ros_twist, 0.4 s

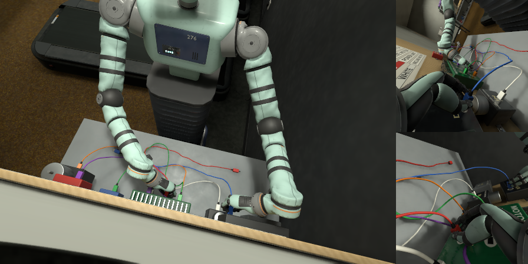R 530 60 100, 32 -1 -95, 1 100 0, 9, tips 14 28 104, 21 50 106, 5 50 105. L 546 297 244, 29 -5 -96, 5 100 -4, 11, tips 14 -27 104, 20 -50 106, 5 -49 105. Base. Camera 625 134 960, -42 -1 -91, -21 97 9

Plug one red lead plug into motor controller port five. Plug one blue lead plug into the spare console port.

right_twist: {linear: {x: 0.024, y: -0.009, z: 0.000}, angular: {x: 0.00, y: 0.00, z: 0.00}}
right_gripper: {position: 0.000}
right_thumb: {thumb_x: 0.004, thumb_y: 0.035, thumb_z: -0.026}
right_index: {index_x: -0.004, index_y: -0.018, index_z: -0.011}
right_middle: {middle_x: -0.001, middle_y: -0.019, middle_z: -0.011}
left_twist: {linear: {x: 0.022, y: 0.004, z: -0.003}, angular: {x: 0.00, y: 0.00, z: 0.00}}
left_gripper: {position: 0.000}
left_thumb: {thumb_x: 0.005, thumb_y: -0.032, thumb_z: -0.023}
left_index: {index_x: -0.003, index_y: 0.020, index_z: -0.010}
left_middle: {middle_x: 0.000, middle_y: 0.016, middle_z: -0.013}
cmd_vel: {linear: {x: 0.000, y: 0.000}, angular: {z: 0.000}}
